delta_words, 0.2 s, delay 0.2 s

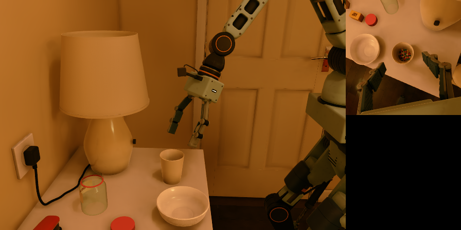R 32 356 773, -38 89 -25, -54 0 84, 98. Camera 1296, 0 35 93, 100 -1 0

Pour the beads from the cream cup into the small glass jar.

R left 14 down 19 near 7 tipaway 0
